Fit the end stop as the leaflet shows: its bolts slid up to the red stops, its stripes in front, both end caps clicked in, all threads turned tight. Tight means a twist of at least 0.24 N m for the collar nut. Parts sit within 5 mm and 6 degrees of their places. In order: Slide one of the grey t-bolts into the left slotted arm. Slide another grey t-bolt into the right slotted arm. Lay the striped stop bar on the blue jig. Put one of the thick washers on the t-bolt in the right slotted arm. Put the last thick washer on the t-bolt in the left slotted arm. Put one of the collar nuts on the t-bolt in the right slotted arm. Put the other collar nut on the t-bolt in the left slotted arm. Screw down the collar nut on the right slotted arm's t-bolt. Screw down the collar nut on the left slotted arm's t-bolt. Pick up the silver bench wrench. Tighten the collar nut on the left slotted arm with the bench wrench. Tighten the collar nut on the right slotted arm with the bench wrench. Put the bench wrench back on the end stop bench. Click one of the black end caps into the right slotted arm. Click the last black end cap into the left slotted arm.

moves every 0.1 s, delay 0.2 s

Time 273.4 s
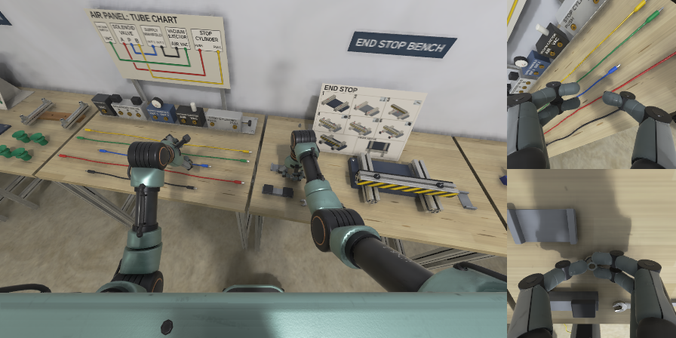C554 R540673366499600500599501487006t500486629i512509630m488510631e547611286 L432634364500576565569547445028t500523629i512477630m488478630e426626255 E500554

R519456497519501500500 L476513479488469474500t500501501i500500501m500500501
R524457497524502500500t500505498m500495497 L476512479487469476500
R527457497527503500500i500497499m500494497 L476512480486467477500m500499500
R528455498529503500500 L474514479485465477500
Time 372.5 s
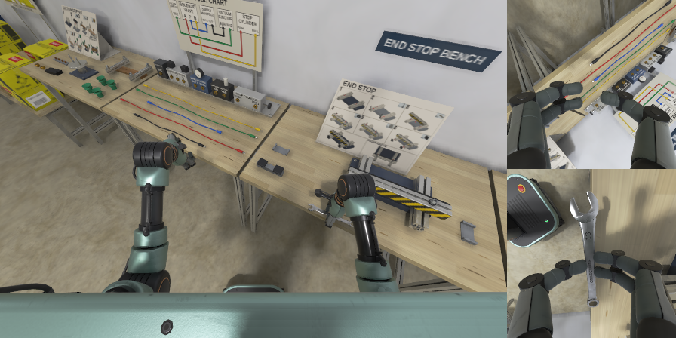C554 R567667320504600508545491589007t500486630i512510631m488510631e568628239 L435631368498572570450439561023t500521630i512481631m488481630e434626257 E500554

hold
hold
hold
hold
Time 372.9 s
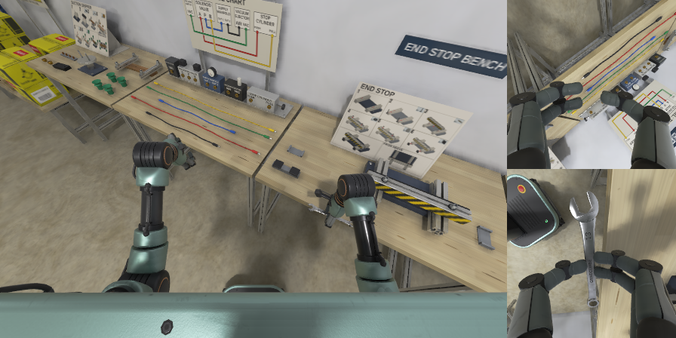C554 R570666320505600508545491589007t500486630i512510631m488510631e572628238 L437632367498572570450439562023t500521630i512481631m488481630e439626256 E500554

hold
hold
hold
hold
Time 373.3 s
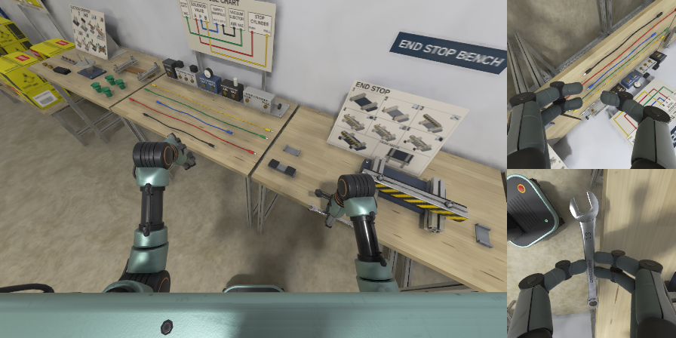C554 R568667320504600508545491589007t500486630i512510631m488510631e570628239 L436632368498572570450439561023t500521630i512481631m488481630e436626256 E500554

hold
hold
R499499505
R498498513
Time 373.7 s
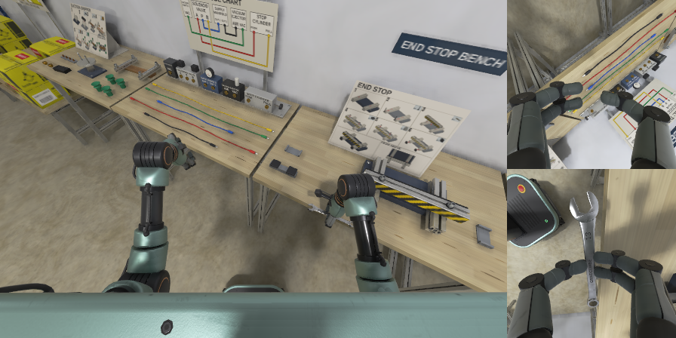C554 R568667320504600508545491589007t500486630i512510631m488510631e569628238 L436631368498572570450439561023t500521630i512481631m488481630e436626256 E500554

R499498526501500500500
R500499538502500500500
R500499547
R499499551500500500500
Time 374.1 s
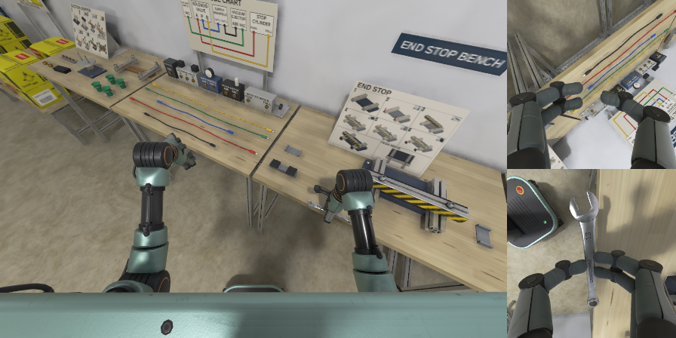C554 R569667330504600509545490589007t500486630i512510631m488510631e568627248 L436632368498572570450439561023t500521630i512481631m488481630e436626257 E500554

R499501547
R499504539500500500500
R499512521500500500500
R500518507
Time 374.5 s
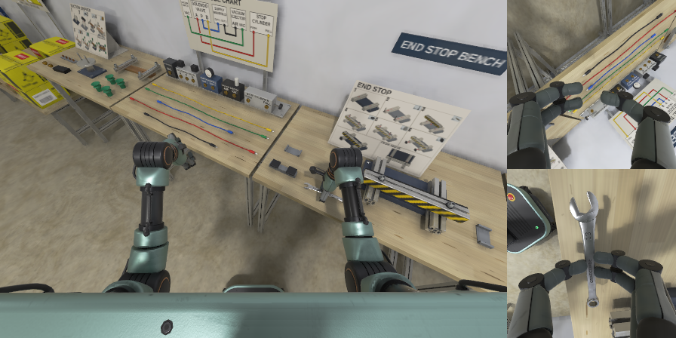C554 R568668349504600508545491589007t500486630i512510631m488510631e565623266 L436632367498572570450439561023t500521630i512481631m488481630e436626256 E500554

R500519499
R500515498
R500508499
R500502499
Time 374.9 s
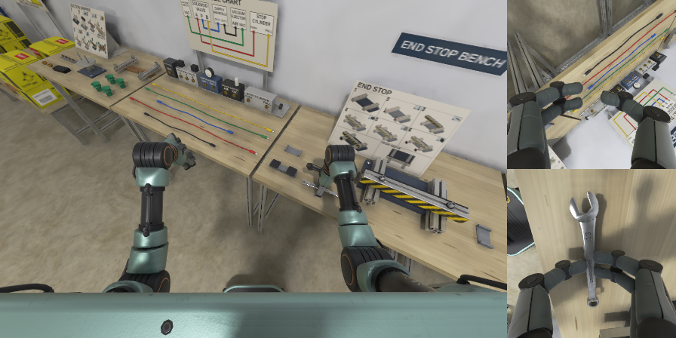C554 R568674352504600508545491589007t500486630i512510631m488510631e564623268 L436631367498572570450439561023t500521630i512481631m488481630e436626256 E500554

hold
hold
hold
hold
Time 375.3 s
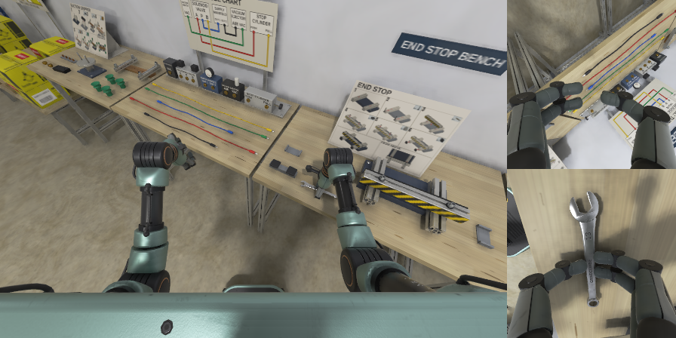C554 R568676352504600508545491589007t500486630i512510631m488510631e564623267 L436631367498572570450439561023t500520630i512481631m488481630e436626256 E500554

hold
hold
hold
R500499500
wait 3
R500500499
R500501499
R500503499
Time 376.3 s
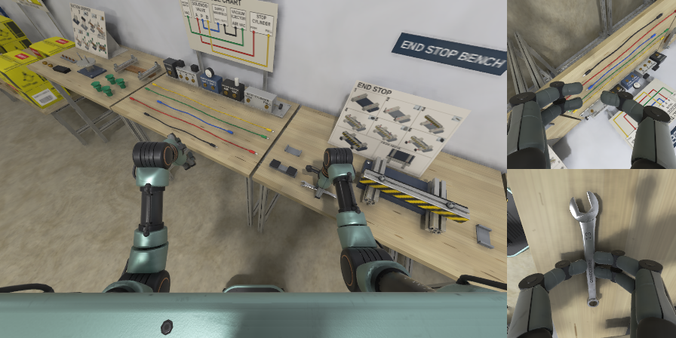C554 R568676352504600508545491589007t500486630i512510631m488510631e564623267 L436631367498572570450439561023t500521630i512481631m488481630e436626256 E500554

R499503499
R499503499
R499503499
R500499499
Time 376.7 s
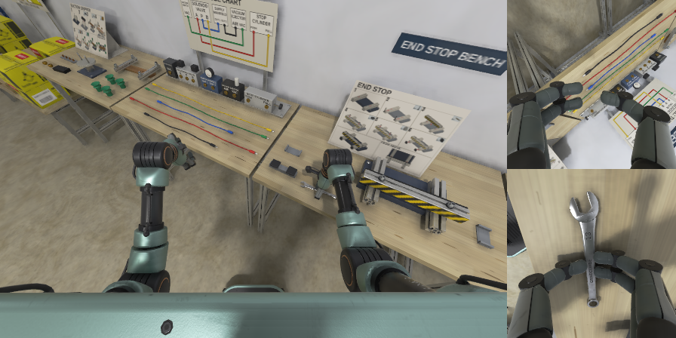C554 R568678352504600508545491589007t500486630i512510631m488510631e564623267 L436631367498572570450439561023t500521630i512481631m488481630e436626256 E500554

hold
hold
hold
hold
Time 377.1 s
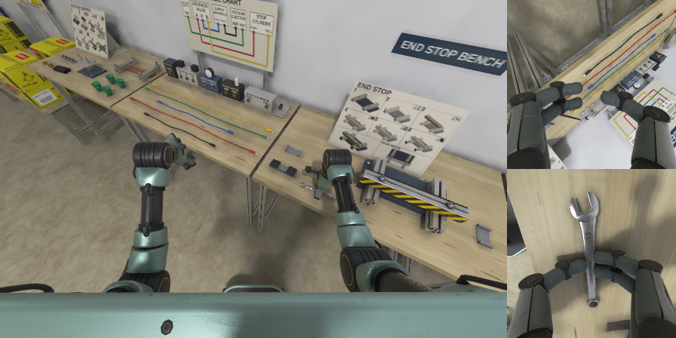C554 R568678352504600508545491589008t500486630i512510631m488510631e564623267 L436632367498572570450439561023t500520630i512481631m488481630e436626256 E500554

hold
R500499499500501500500t500508496i500493497m500492495
Rt500503499i500497499m500497498
Rt500499500i500501500m500501500
R500498499t500498500i500502500m500502500
R500493499500499500500t500496500i500504500m500504500
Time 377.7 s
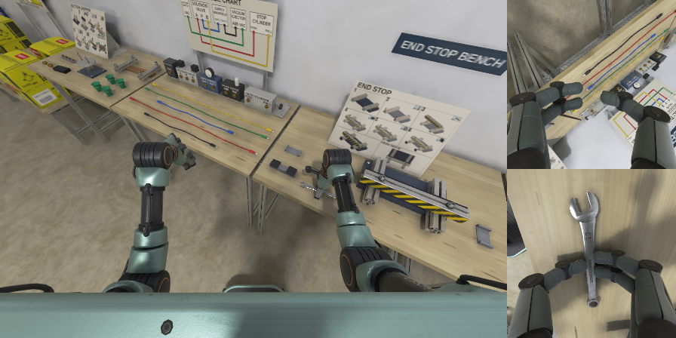C554 R568678352504600508546491589008t500485630i512511631m488511631e564622268 L436631367498572570450439561023t500521630i512481631m488481630e436626256 E500554

R499487499t500493500i500508500m500508500
R498477500t500492500i500510500m500510500
R495470503t500495500
R483471513500502499500
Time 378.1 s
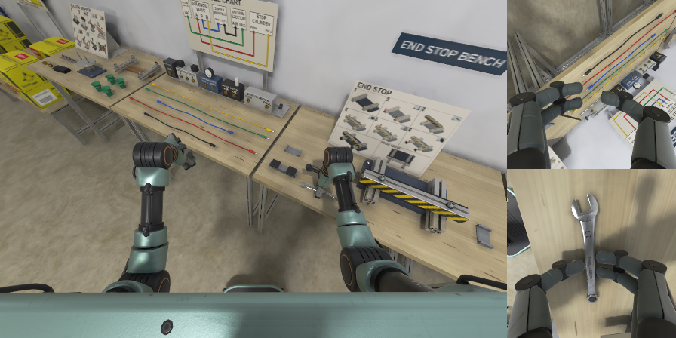C554 R568671352504600508545491589023t500478630i512519631m488519631e564622268 L436631367498572570450439561023t500520630i512481631m488481630e436626256 E500554

R470476523
R461479530497503498500
R459479533495503498500
R461481530493503498500
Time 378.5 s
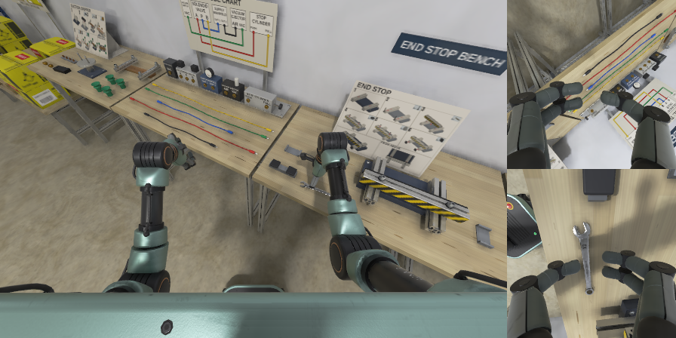C554 R555661362506600505548492587028t500477630i512522631m488522631e555617278 L436631367498572570450439561023t500521630i512481631m488481630e436626256 E500554

R467483525493502498500
R477487518494501499500
R486491511497501499500
R494495504
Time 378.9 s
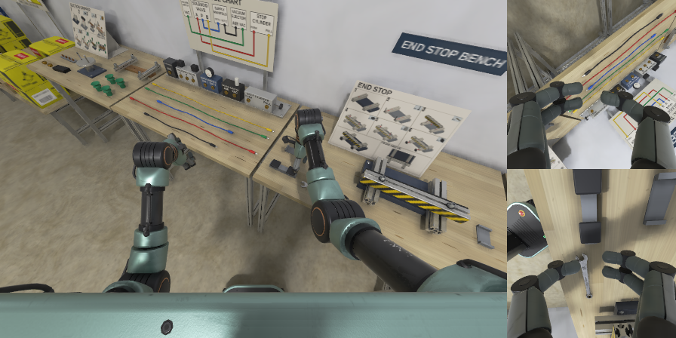C554 R543656372509599495550500587028t500477630i512522631m488522631e546603294 L436632367498572570450439561023t500521630i512481631m488481630e437626256 E500554

R498497500500500500500
hold
hold
hold
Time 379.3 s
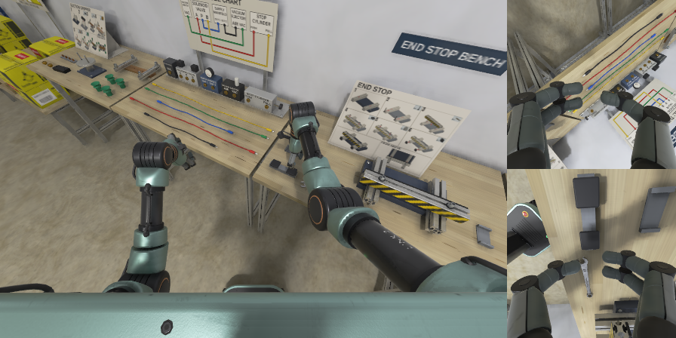C554 R542655373509599495550500586028t500477630i512522631m488522631e545601296 L436631367498572570450439561023t500521630i512481631m488481630e436626256 E500554

hold
hold
R501499498
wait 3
Rt500498502i500502502m500502502
Rt500488510i500513510m500513510
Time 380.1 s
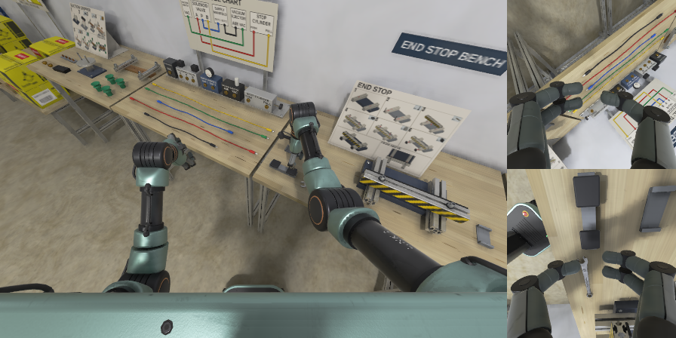C554 R542655372509599495550500586028t500477630i512522631m488522631e545601296 L436631367498572570450439561023t500521630i512481631m488481630e436626256 E500554

Rt500470517i500532517m500532517
Rt500457514i500540514m500541514
Rt500464507i500536506m500536506
hold
Rt500488498i500513498m500513498
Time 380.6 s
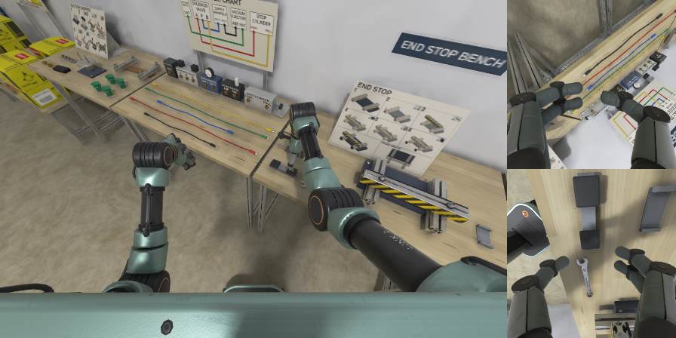C554 R542655372509599495550500586107t500437648i512561648m488561648e545601296 L436631367498572570450439561023t500521630i512481631m488481630e436626256 E500554

hold
hold
hold
Rt500509500i500491500m500491500
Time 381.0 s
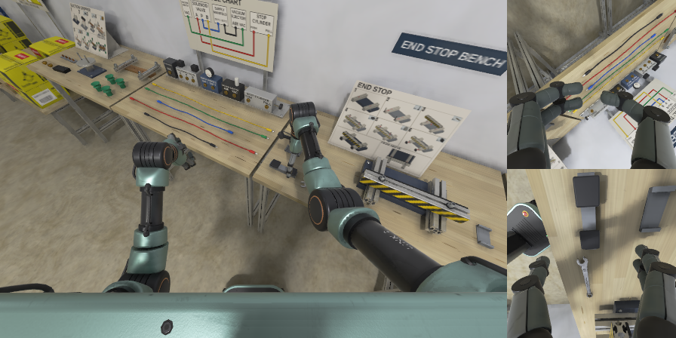C554 R542655372509599495550500586126t500425646i512573647m488574646e545601296 L436631367498572570450439561023t500521630i512481631m488481630e436626256 E500554

Rt500512500i500488500m500487500
Rt500511500i500489500m500488500
Rt500509499i500489499m500489499
Rt500507500i500489500m500488500
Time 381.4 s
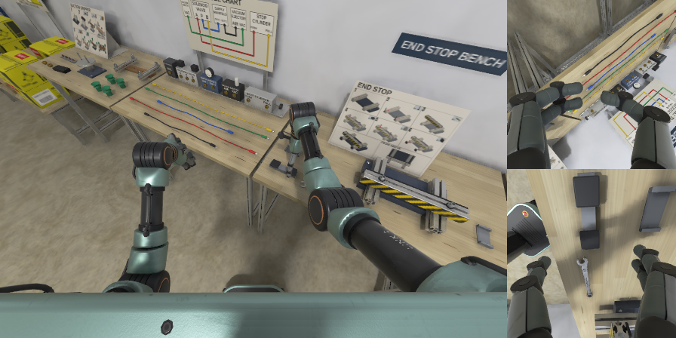C554 R542655372509599495550500586109t500436646i512562647m488562647e545601296 L436631367498572570450439561023t500520630i512481631m488481630e436626256 E500554

R500499499t500506500i500489500m500488500
Rt500506500i500488500m500487500
Rt500507500i500488500m500488500
Rt500508500i500488500m500488500
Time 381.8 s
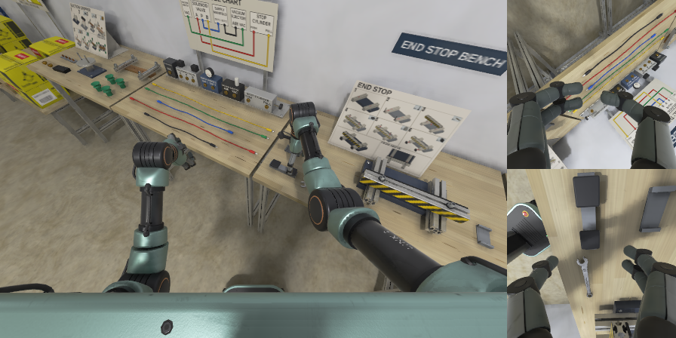C554 R542655373509599495550500586089t500444646i512550647m488549647e545601296 L436631367498572570450439561023t500520630i512481631m488481630e436626256 E500554

Rt500508500i500489500m500495500
Rt500509500i500495500m500495500
Rt500509500i500496500m500496500
Rt500509500i500498500m500496500
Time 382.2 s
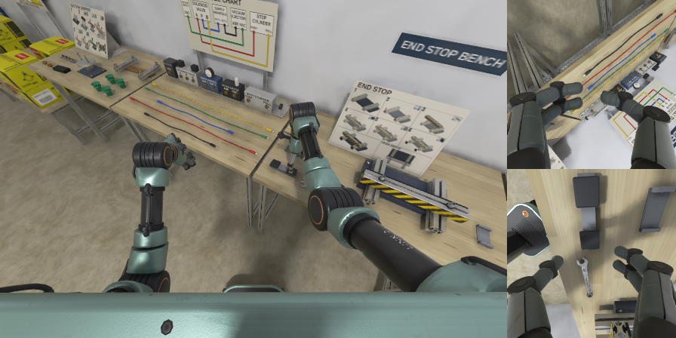C554 R542655373509599495550500586070t500452646i512538647m488539647e545601296 L436631367498572570450439561023t500521630i512481631m488481630e436626256 E500554

Rt500500499m500499500
Rt500503499i500495499m500495499
Rt500504500i500499500m500499500
Rt500507500i500496500m500496500
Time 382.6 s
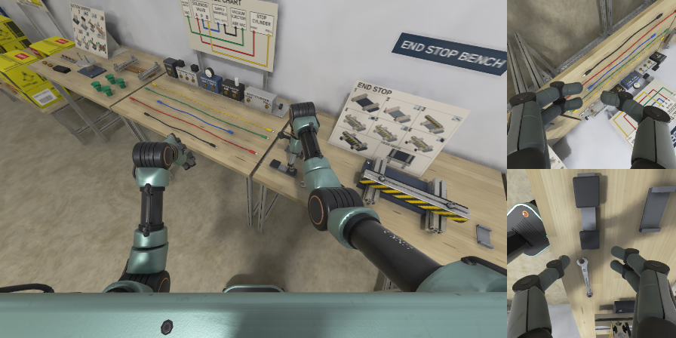C554 R542655373509599495550500586060t500458645i512535647m488536646e545601296 L436631367498572570450439561023t500521630i512481631m488481630e436626256 E500554

Rt500501500i500501500m500501500
Rt500501500i500501500m500501500
hold
Rt500501500
hold
R500501498
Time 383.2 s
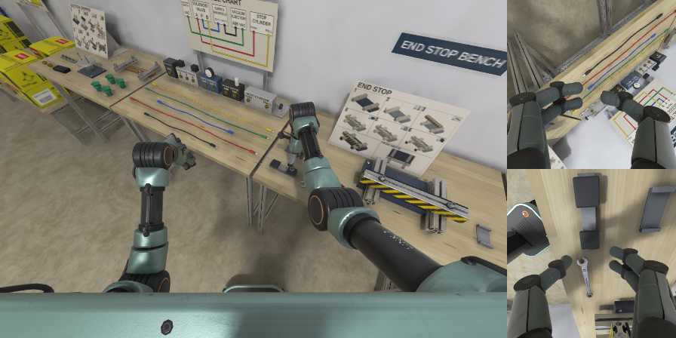C554 R542655373509599495550500586054t500463645i512534646m488535646e545601296 L436631367498572570450439561023t500521630i512481631m488481630e436626256 E500554

R499504499
R498510499
R497518500
R497524500
R498524500
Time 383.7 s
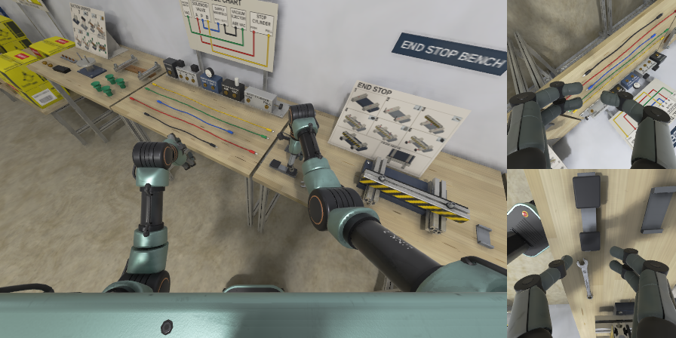C554 R542660373509599495550500586054t500463645i512534646m488535646e545601296 L436631367498572570450439561023t500521630i512481631m488481630e436626256 E500554

R500521499
R501515498
R501510498
R500505499
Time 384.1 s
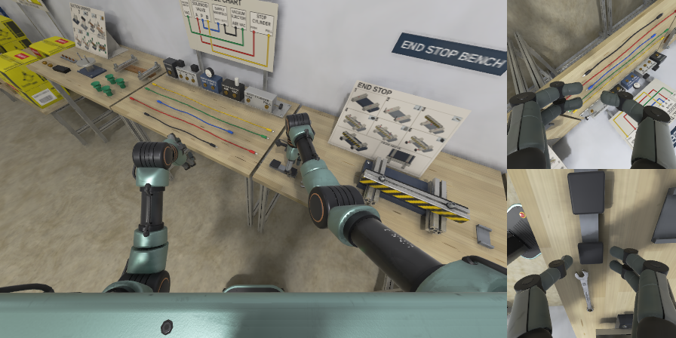C554 R541668373509599495550500586054t500463645i512534646m488535646e545600297 L436632367498572570450439561023t500521630i512481631m488481630e436626256 E500554

hold
hold
hold
R500498498
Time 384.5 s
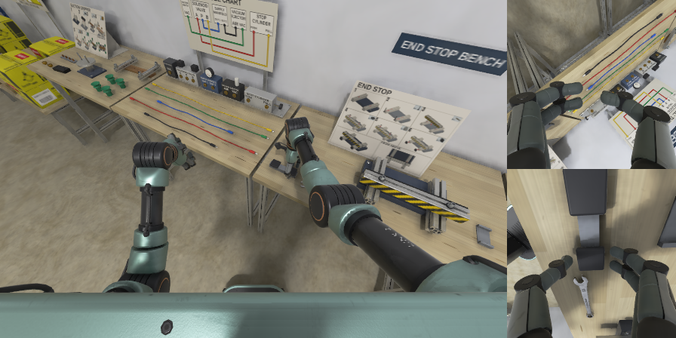C554 R541670373509599495550500586054t500463645i512534646m488535646e546600297 L436631367498572570450439561023t500521630i512481631m488481630e436626256 E500554

Rt500505500i500495500m500495500
hold
Rt500505500i500495500
Rt500505500i500495500m500495500
Rt500505500i500495500m500496500
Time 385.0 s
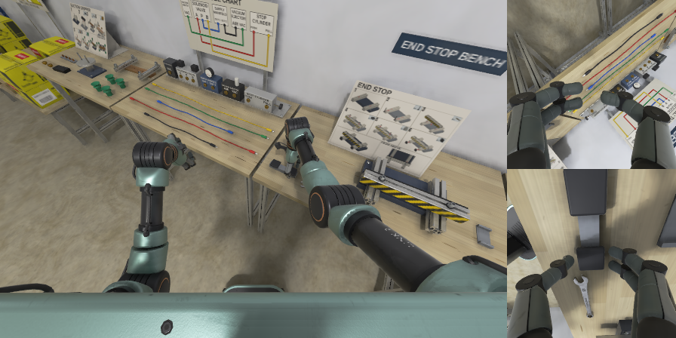C554 R541670373509599495550500586047t500467645i512531647m488531646e545600297 L436631367498572570450439561023t500521630i512481631m488481630e436626256 E500554

Rt500505500i500495500m500496500
Rt500505500i500495500m500496500
Rt500500499i500501500m500496500
Rt500503499i500498499m500499500
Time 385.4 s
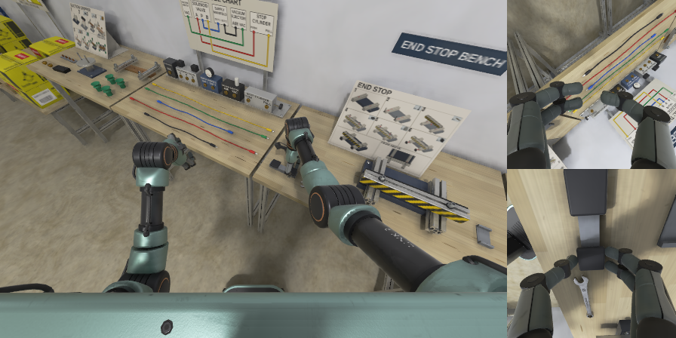C554 R541670373509599495550500586038t500472646i512526647m488527646e545600297 L436631367498572570450439561023t500521630i512481631m488481630e436626256 E500554

Rt500514496i500490497m500491498
Rt500524492i500482495m500484495
Rt500528489i500478493m500479493
hold
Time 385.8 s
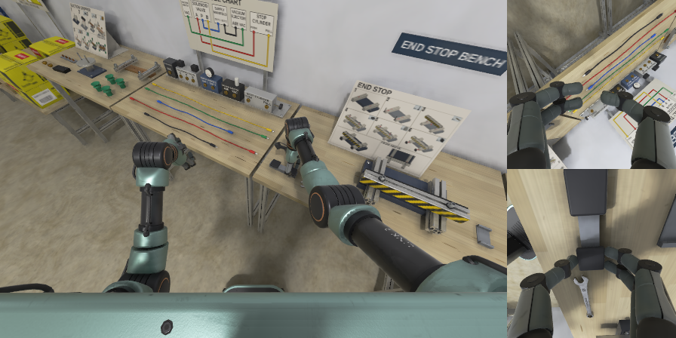C554 R541670373509599495550500586035t500474645i512526646m488526647e545600297 L436631367498572570450439561023t500521630i512481631m488481630e436626256 E500554

Rt500527489i500477493m500478493
hold
hold
R501494499
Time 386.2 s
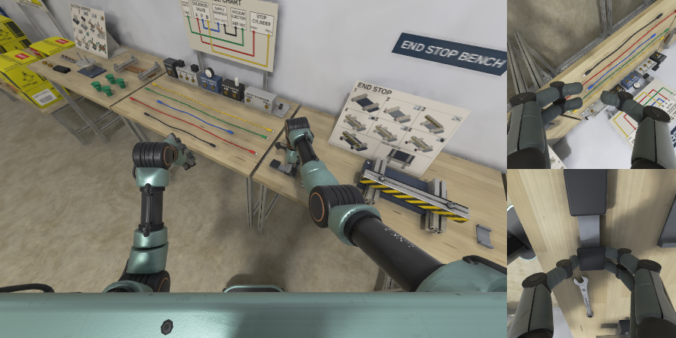C554 R541670373509599495550500586034t500475645i512525646m488526646e545600297 L436631367498572570450439561023t500521630i512481631m488481630e436626256 E500554

R501488499
R500480498
R501474497500498500500
R507469493500491498500
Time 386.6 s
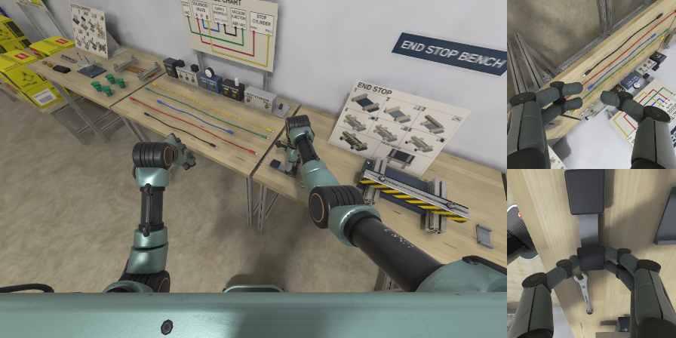C554 R541666373509599495550500586034t500475645i512525646m488526646e545601296 L436631367498572570450439561023t500521630i512481631m488481630e436626256 E500554

R516468486501482496500
R526476476501471494500
R535486469501461491500
R540492465501455489500
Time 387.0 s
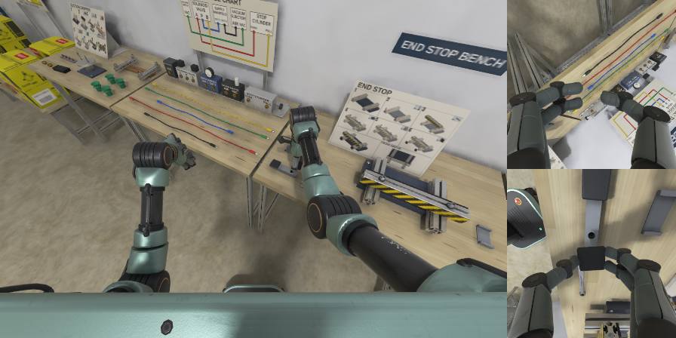C554 R547654368514599500528496596034t500475645i512525646m488526646e545608289 L436632367498572570450439561023t500521630i512481631m488481630e436626256 E500554

R540493465501454488500
R541494465500454486500
R542494466499454484500
R541495468498455482500
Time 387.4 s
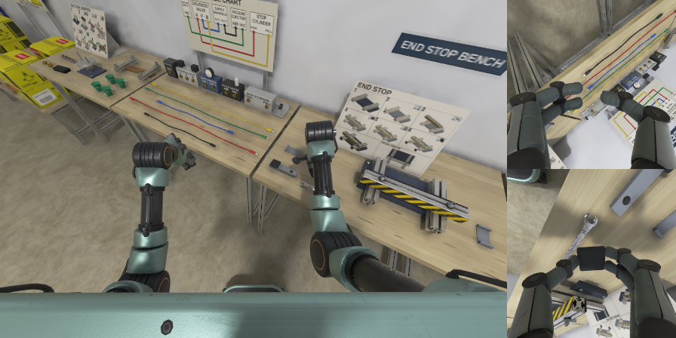C554 R563651355526595515464495593034t500475645i512525646m488526646e548621270 L436631367498572570450439561023t500521630i512481631m488481630e436626256 E500554

R541496469498456480500
R539498470497459478500
R539499470496460476500
R539500470495460473500
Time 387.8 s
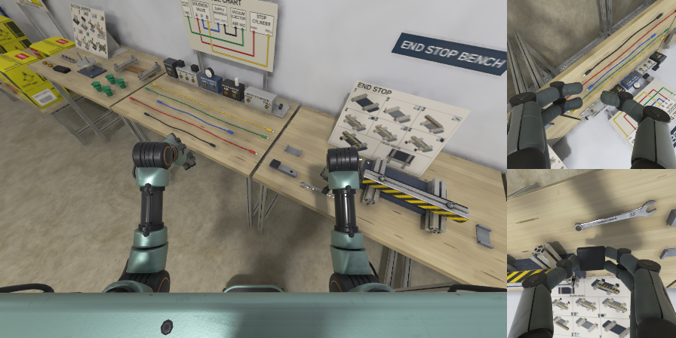C554 R582650341538586534414518548034t500475645i512525646m488526646e559628250 L436631368498572570450439561023t500520630i512481631m488481630e436626256 E500554

R539500469494461471500
R538502469492464470500
R538504469491466469500
R536506470490467468500
